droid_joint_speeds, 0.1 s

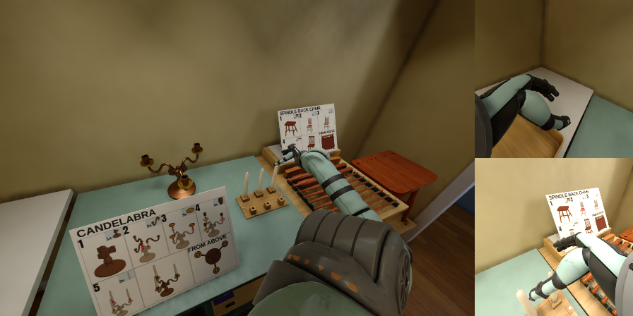R joints -27 42 47 100 57 -54 87, 279 -708 239, 74 6 -66, 8 -100 0, 81, tips 13 -10 103, 20 89 104, 6 90 106. L joints 33 69 -26 114 64 -50 108, 541 242 343, 33 -72 -61, -91 -42 1, 41, tips 13 -12 104, 20 -66 105, 5 -66 105. Torso joints 322. Base. Head -54 35. Camera 70 -72 707, 45 -66 -60, -81 -59 4

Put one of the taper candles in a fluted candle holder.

[0.00, -0.50, 0.03, -0.05, -0.23, 0.63, -0.24, 0.14, 0.000, 0.075, 0.001, 0.000, -0.055, 0.004, 0.000, -0.056, -0.005, 0.00, 0.00, 0.00, 0.00, 0.00, 0.00, 0.00, 0.49, 0.000, 0.000, 0.000, 0.000, 0.000, 0.000, 0.000, 0.000, 0.000, 0.000, 0.000, 0.000, 0.00, 0.00, 0.00]
